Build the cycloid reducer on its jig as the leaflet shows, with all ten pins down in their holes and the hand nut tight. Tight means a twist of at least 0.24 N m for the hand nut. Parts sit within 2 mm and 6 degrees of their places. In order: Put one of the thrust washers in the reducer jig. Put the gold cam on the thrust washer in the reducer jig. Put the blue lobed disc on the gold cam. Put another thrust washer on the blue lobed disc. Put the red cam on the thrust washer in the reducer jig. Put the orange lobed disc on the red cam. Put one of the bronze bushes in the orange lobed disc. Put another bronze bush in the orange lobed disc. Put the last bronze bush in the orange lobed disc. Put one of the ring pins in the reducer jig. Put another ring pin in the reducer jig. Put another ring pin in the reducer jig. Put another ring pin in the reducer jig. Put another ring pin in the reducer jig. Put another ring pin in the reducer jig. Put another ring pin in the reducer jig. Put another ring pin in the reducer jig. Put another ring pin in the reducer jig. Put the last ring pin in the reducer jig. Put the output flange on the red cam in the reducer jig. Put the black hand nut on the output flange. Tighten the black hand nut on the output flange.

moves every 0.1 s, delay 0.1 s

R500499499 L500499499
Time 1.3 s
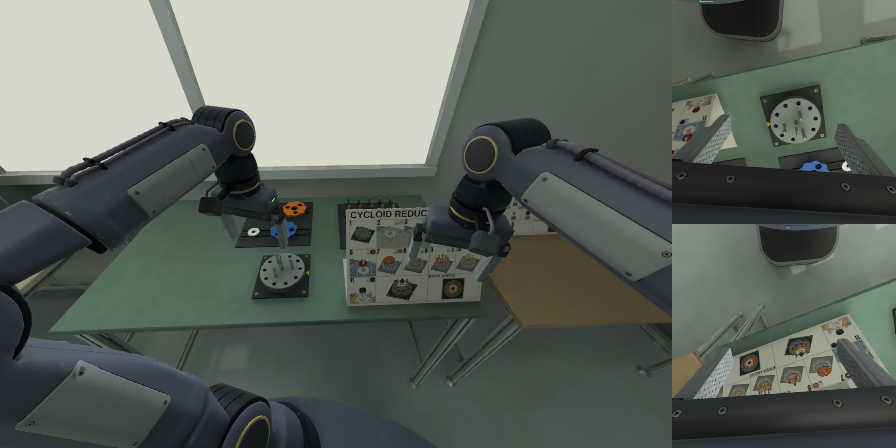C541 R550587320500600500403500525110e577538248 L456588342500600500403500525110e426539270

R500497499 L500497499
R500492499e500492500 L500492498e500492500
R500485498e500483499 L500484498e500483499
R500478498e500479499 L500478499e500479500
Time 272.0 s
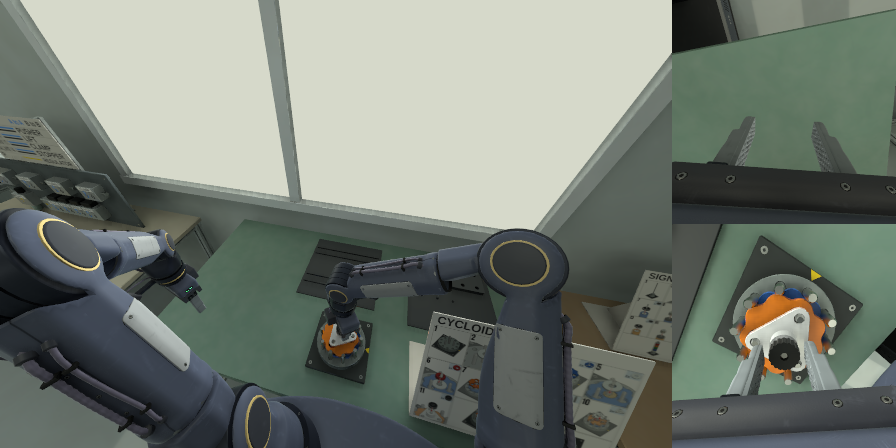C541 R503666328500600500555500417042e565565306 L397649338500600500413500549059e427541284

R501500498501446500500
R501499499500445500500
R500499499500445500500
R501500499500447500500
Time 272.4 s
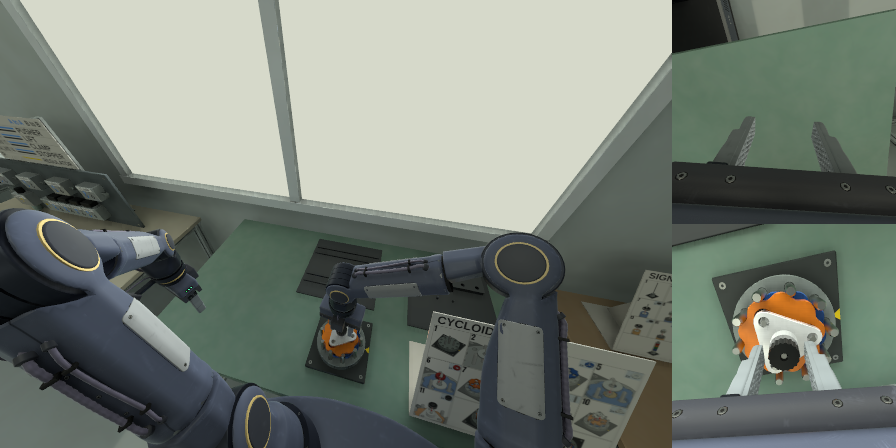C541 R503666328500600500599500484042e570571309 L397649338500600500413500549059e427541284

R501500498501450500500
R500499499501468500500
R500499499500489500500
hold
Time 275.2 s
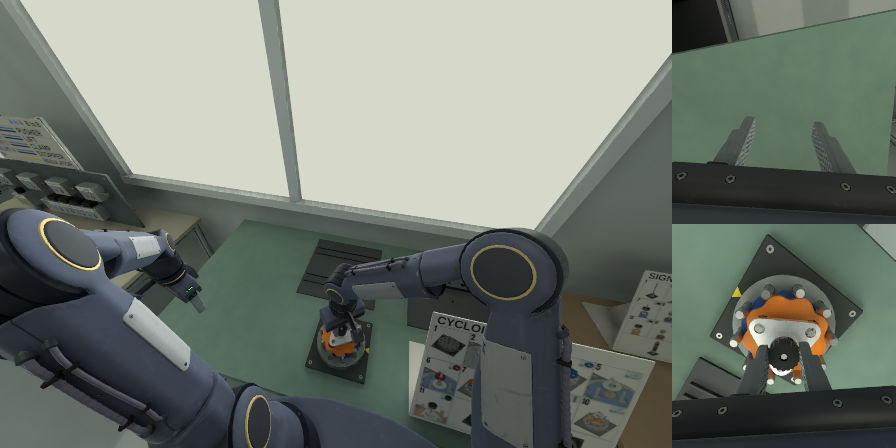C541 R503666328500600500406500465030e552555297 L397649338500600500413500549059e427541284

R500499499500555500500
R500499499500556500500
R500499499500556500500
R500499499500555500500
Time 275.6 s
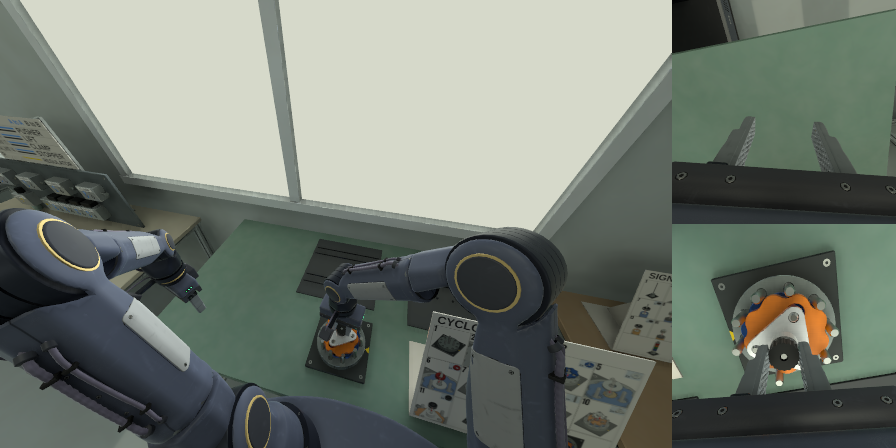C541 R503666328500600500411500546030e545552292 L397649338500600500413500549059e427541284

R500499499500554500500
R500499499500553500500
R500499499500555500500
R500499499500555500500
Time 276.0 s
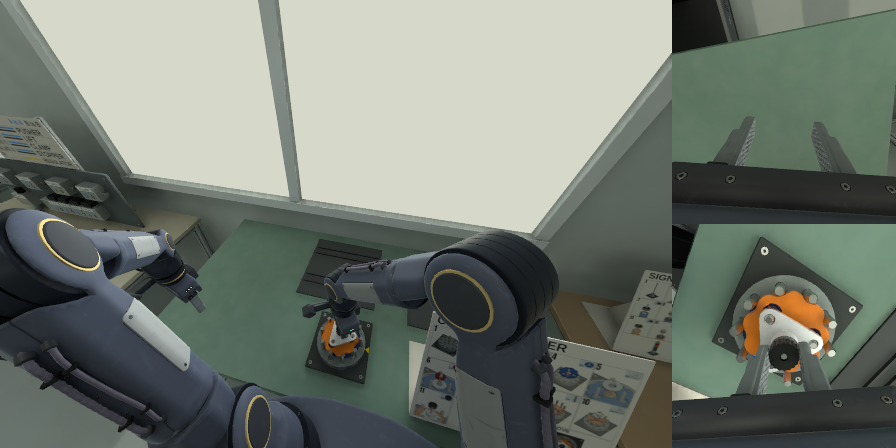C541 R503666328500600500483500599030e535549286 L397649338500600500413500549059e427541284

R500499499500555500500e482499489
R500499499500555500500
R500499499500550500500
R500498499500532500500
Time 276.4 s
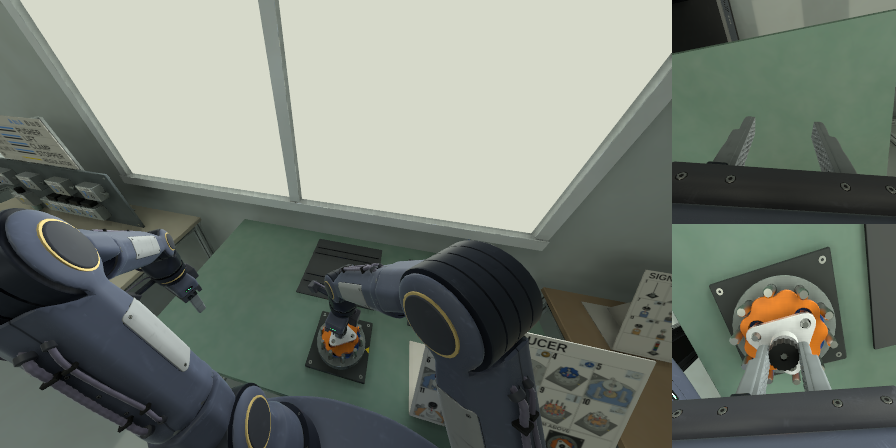C541 R503666328500600500551500586030e529549282 L397648338500600500413500549059e427541284

R500498499500512500500
hold
hold
R500498499500499500512
hold
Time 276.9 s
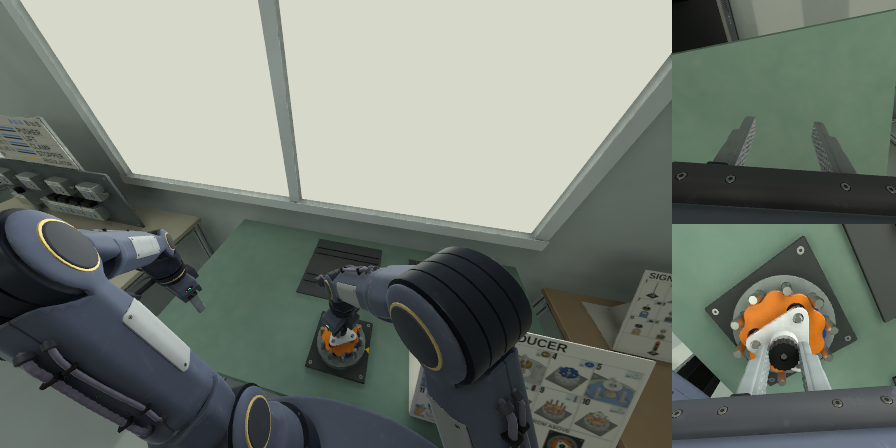C541 R503666328500600500567500574030e525549280 L397648338500600500413500549059e427541284

hold
hold
R502500498500496500500
R502500499500477500500
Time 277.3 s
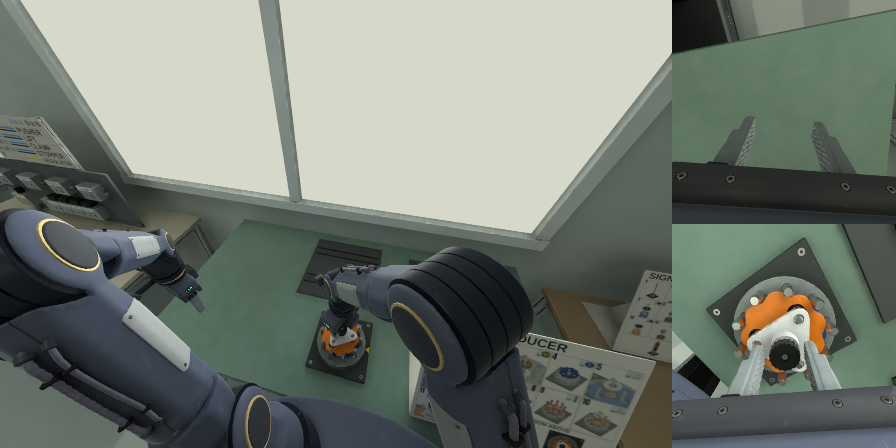C541 R503666328500600501567500575042e526549280 L398649338500600500413500549059e427541284

R501500499500456500500
R501500499500447500500
R501499499500446500500
R501499498500446500500
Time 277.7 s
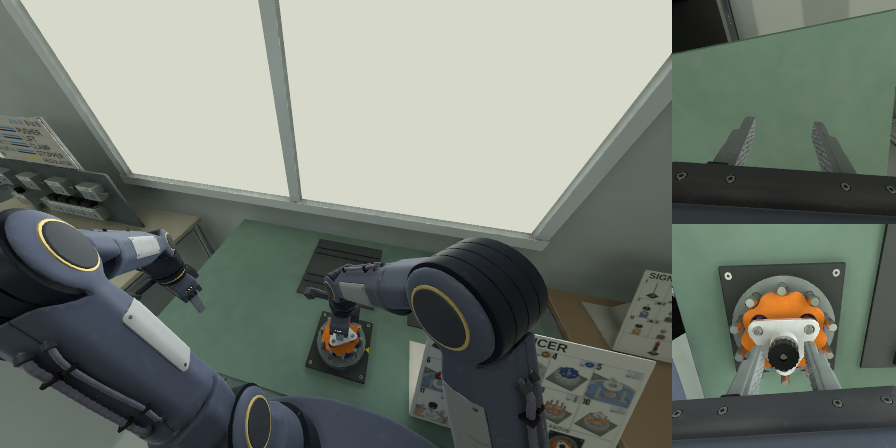C541 R503666328500600500509500600042e531549283 L398648338500600500413500549059e427541284

R500500498500446500500
R500500499501445500500
R501499500501446500500
R501499499500446500500
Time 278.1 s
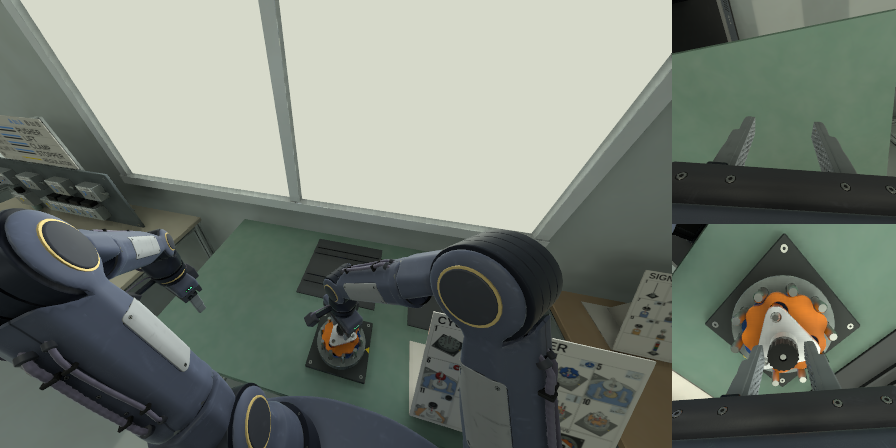C541 R503666328500600501426499567042e541550289 L398648338500600500413500549059e427541284

R501499498500445500500
R501499499500445500500
R501499499500445500500
R501500499500445500500
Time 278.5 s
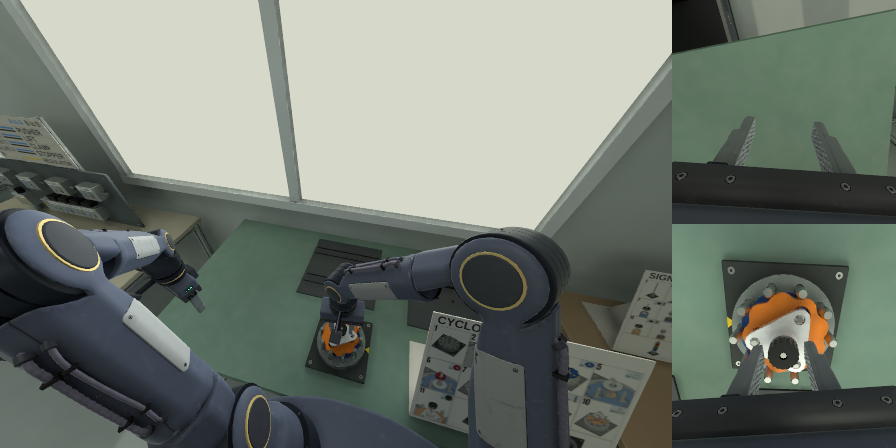C541 R503666328500600500400500501042e547552293 L397648338500600500413500549059e427541284

R500500498500445500500
R501500498500446500500
R501500499501446500500e518511513
R501499499501446500500
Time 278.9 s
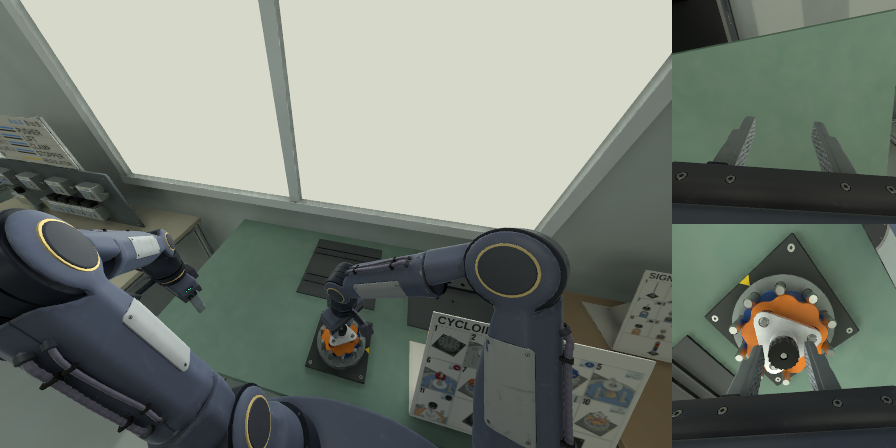C541 R503666328500600500432500427042e554556298 L397649338500600500413500549059e427541284

R500499499500446500500
R500500499500446500500
R501500499501446500500
R501499499501445500500
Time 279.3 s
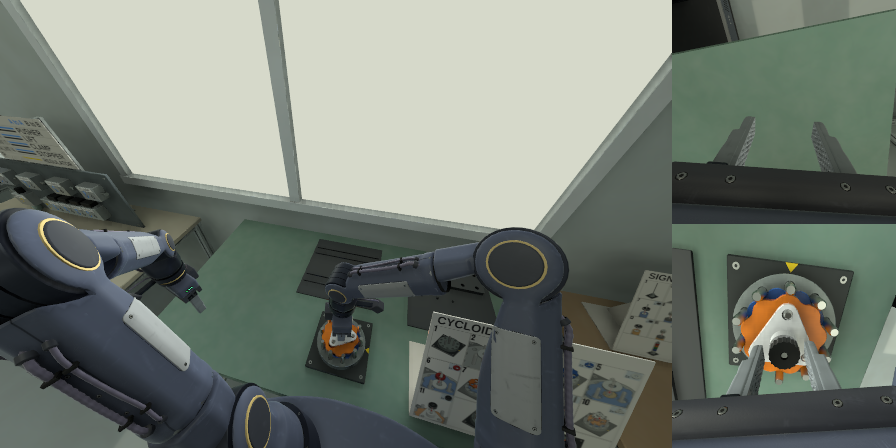C541 R503666328499600500507500400042e561561303 L397649338500600500413500549059e427541284

R501499498500446500500
R501500499500445500500
R501500499501445500500
R500499499501445500500e512516509
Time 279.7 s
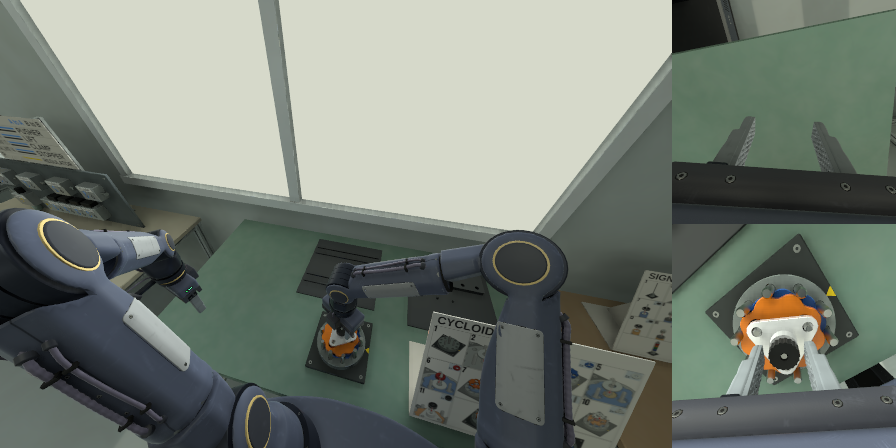C541 R503666328499600500578500437042e567566306 L397649338500600500413500549059e427541284

R501499498500445500500
R501500499500445500500
R500500499501450500500
R500500499501468500500
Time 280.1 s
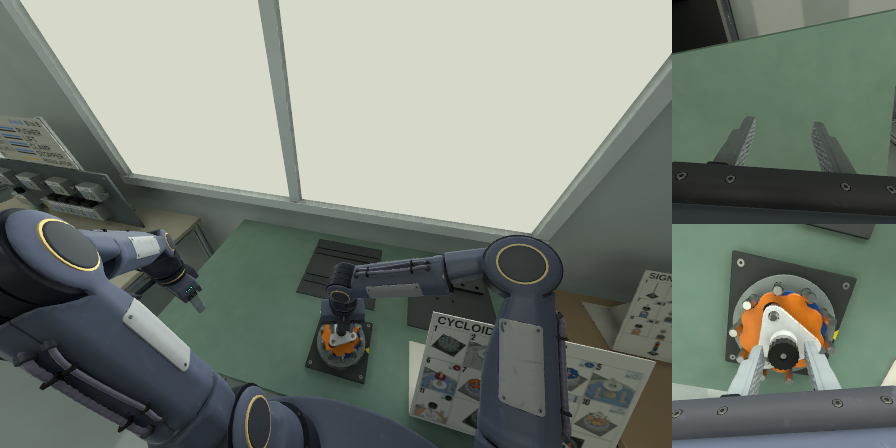C541 R503666328499600500599501513042e571573310 L397649338500600500413500549059e427541284

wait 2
R501499499500500500460
R501499499500500500460
R501499499500500500460
hold
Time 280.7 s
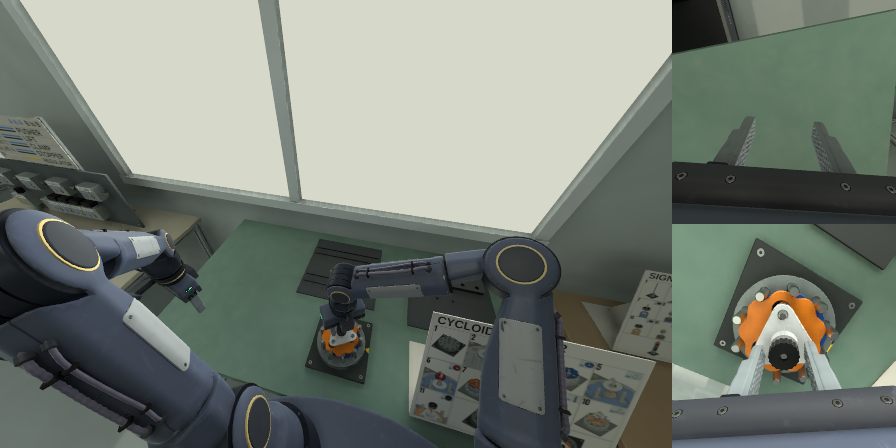C541 R503666328500600500595500532042e572575311 L397649338500600500413500549059e427541284

hold
R501499499500500500469
R501499499500504500500
R501499499500523500500
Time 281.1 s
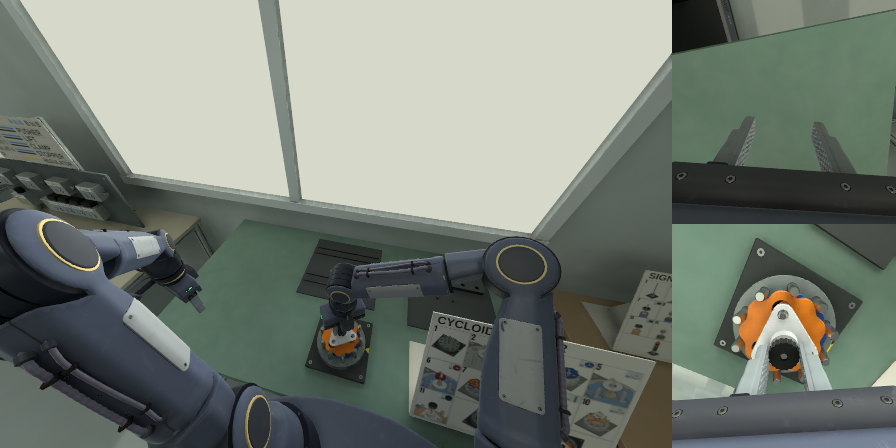C541 R503666328500600500595500532030e572575311 L397649338500600500413500549059e427541284

R501499499500542500500e495491496
R500499499500551500500
R500499499500552500500
R500499499500553500500
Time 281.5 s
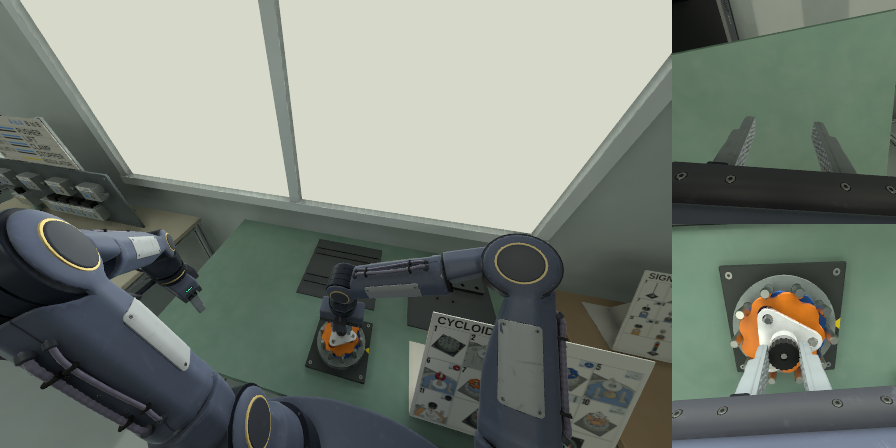C541 R503666328500600500592500461030e569569308 L397649338500600500413500549059e427541284

R500499499500553500500
R500499499500554500500
R500499499500553500500e490489492
R500499499500553500500
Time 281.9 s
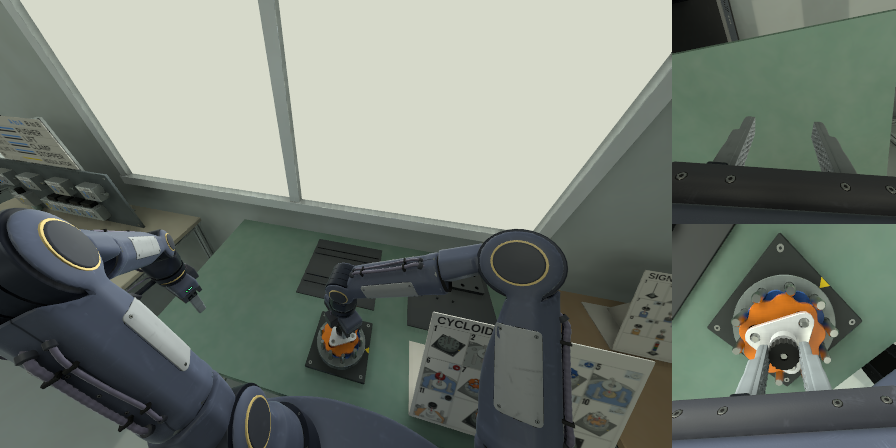C541 R503666328500600500546500411030e565565306 L397649338500600500413500549059e427541284

R500499499500553500500
R500499499500554500500
R500499499500553500500
R500499499500553501500
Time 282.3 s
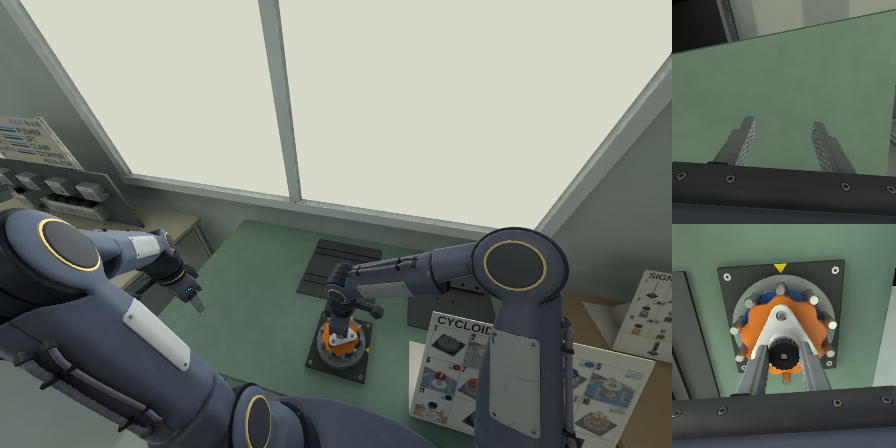C541 R503666328500600500469500405030e559560302 L397648338500600500413500549059e427541284

R500499499500554501500
R500499499500554500500
R500499499500552500500e486492492
R500499499500552500500
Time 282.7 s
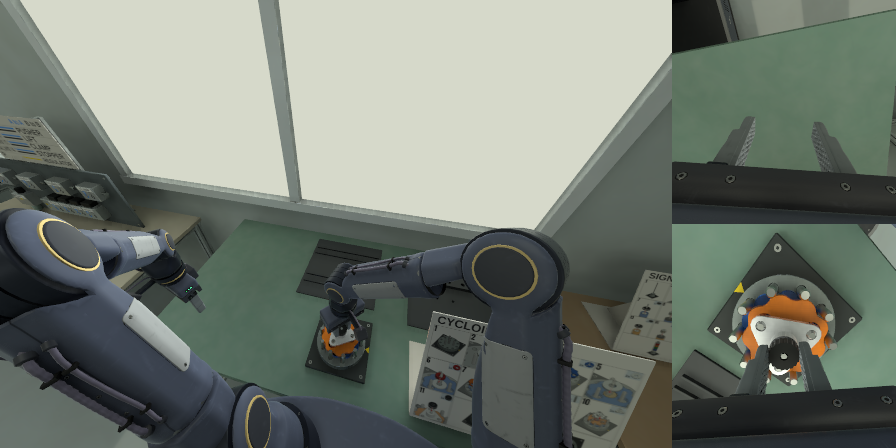C541 R503666328500600500406500465030e551554296 L397649338500600500413500549059e427541284

R500499499500553500500
R500499499500553501500
R500499499500553501500
R500499499500552500500
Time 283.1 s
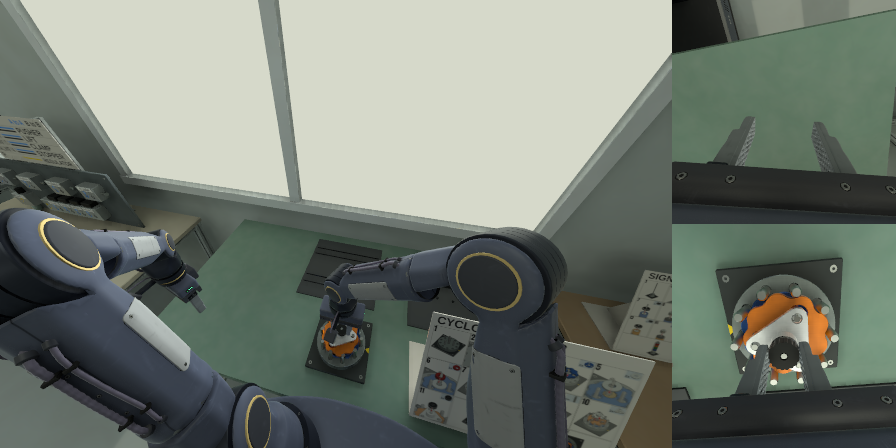C541 R503666328500600500406500534030e546552293 L397649338500600500413500549059e427541284

R500499499500552500500
R500499499500553500500
R500499499500554500500
R500499499500554500500e483498489
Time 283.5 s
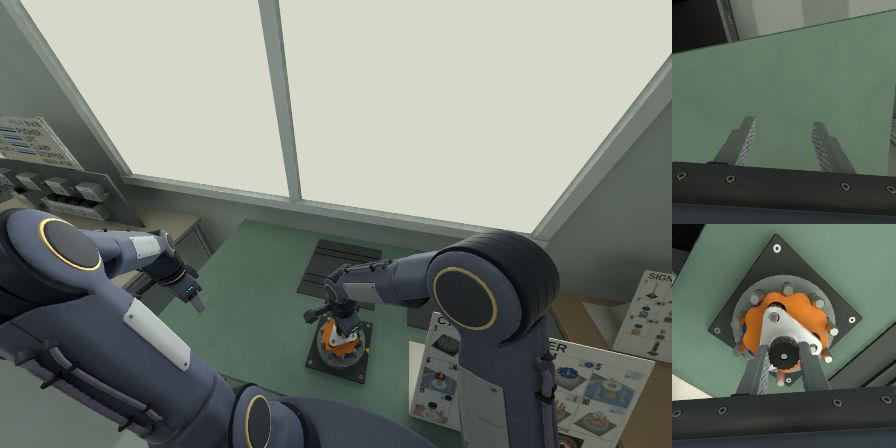C541 R503666328500600500457500590030e538550288 L397649338500600500413500549059e427541284

R500499499500555500500
R501499499500554500500
R501499499500551500500
R501499499500532500500
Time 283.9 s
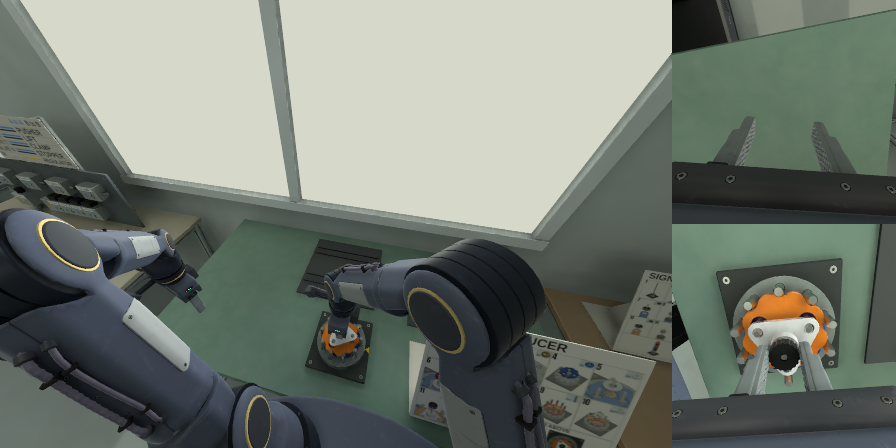C541 R503666328500600500534500594031e530549283 L398648338500600500413500549059e427541284

hold
hold
R501499498500501500500
hold
R501499498500503500500
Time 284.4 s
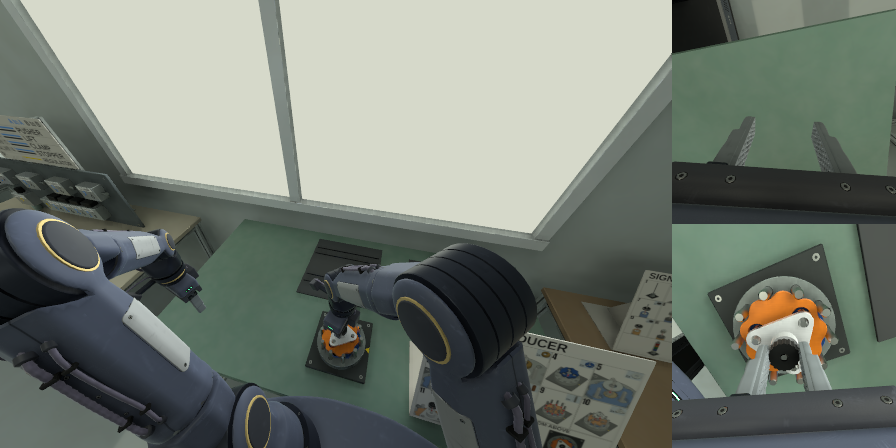C541 R503666328500600500551500586030e527549281 L398649338500600500413500549059e427541284

R501499498500511500500
R501499498500519500500
R501499499500515500500
hold
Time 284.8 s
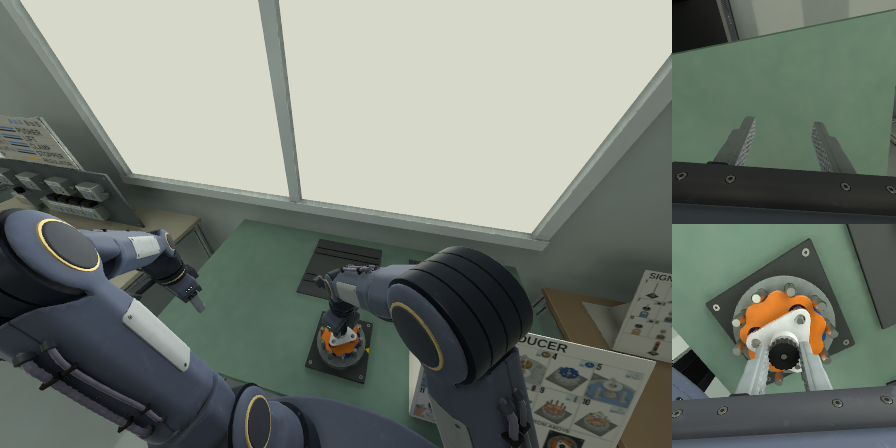C541 R503666328500600500565500576031e526549280 L398649338500600500413500549059e427541284

hold
R501500499500501500513
hold
hold
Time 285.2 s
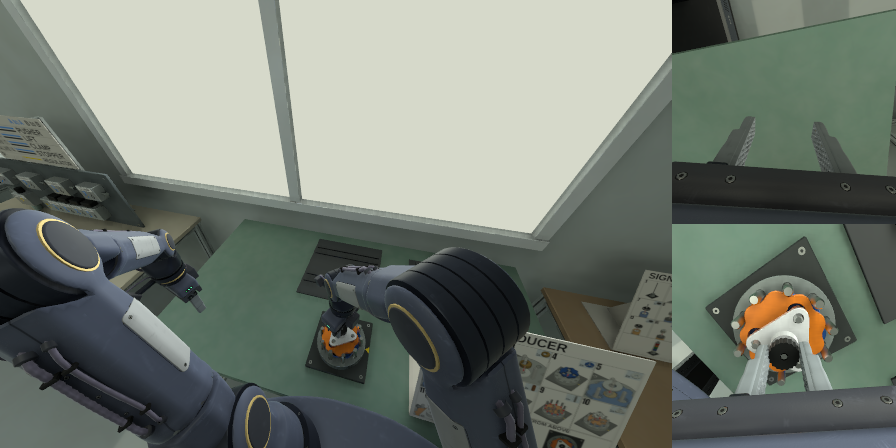C541 R503666328500600500566500575032e525549280 L398649338500600500413500549059e427541284

hold
R500498499
R500492499
R500484499
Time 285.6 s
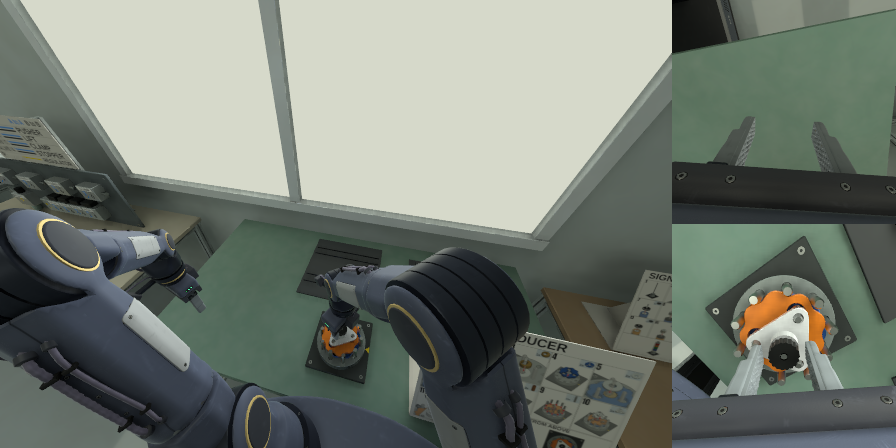C541 R503665328500600500567500574044e525549280 L398649338500600500413500549059e427541284

R501474498
R501465498500500500536
R501458499
R501455499
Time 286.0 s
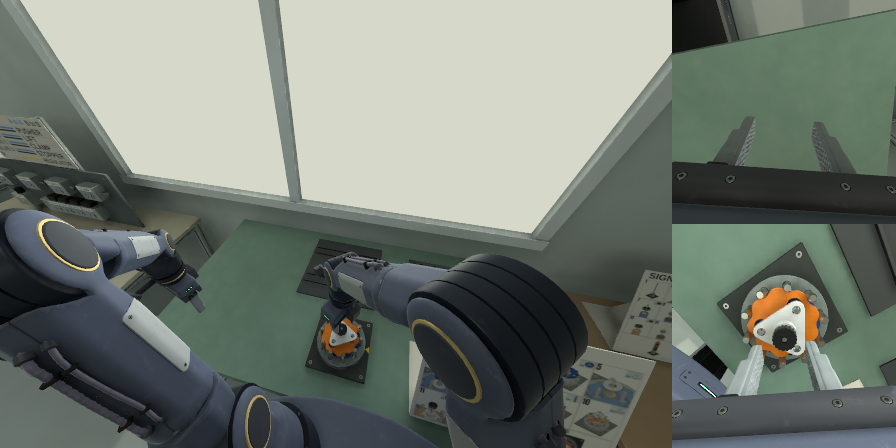C541 R503653328500600500567500574044e528545274 L398649338500600500413500549059e427541284

R501458499
R501465499e514492489
R500474499
R501484499500500500500
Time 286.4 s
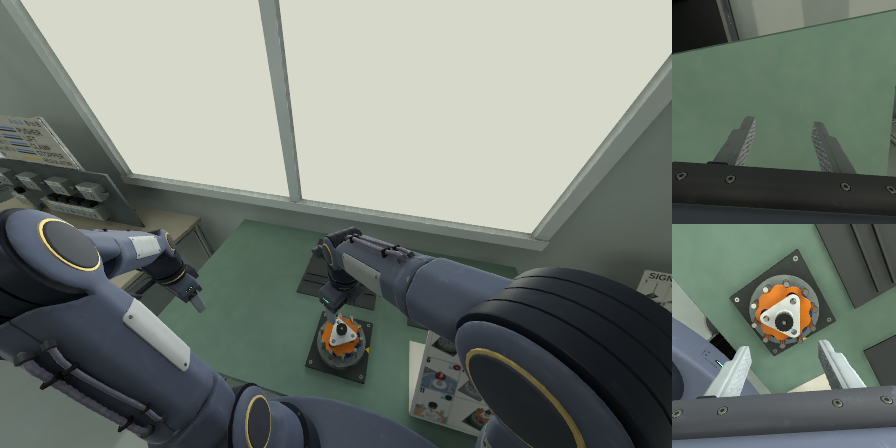C541 R503636328500600500567500574078e535540267 L398649338500600500413500549059e427541284

R501492498
R501497498
hold
hold
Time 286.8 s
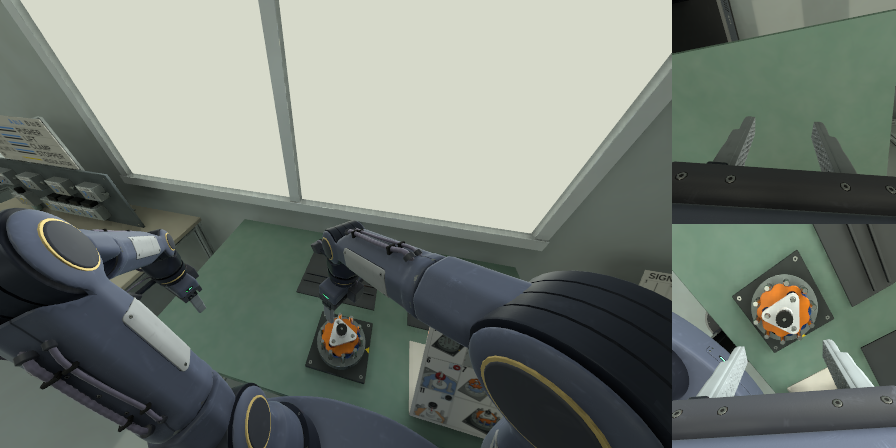C541 R503633328500600500567500574080e536539266 L398649338500600500413500549059e427541284

hold
hold
hold
hold
